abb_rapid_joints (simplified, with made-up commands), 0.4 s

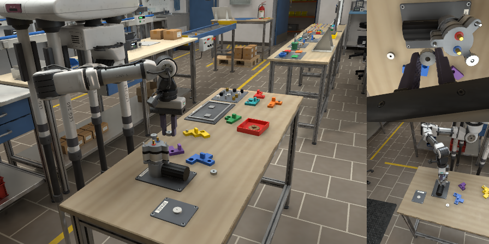R joints 73 96 -81 123 99 -95 -62, 632 -77 184, 0 -1 -100, -92 -39 0, 23. Torso joints 672. Base. Camera 1315 -788 628, -60 70 -39, 76 64 -4
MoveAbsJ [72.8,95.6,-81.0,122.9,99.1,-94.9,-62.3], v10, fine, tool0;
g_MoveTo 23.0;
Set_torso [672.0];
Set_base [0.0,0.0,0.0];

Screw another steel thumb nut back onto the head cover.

MoveAbsJ [75.3,94.1,-83.0,125.6,97.2,-93.7,-68.3], v80, fine, tool0;
g_MoveTo 18.3;
Set_torso [669.3];
Set_base [0.0,-0.1,0.0];
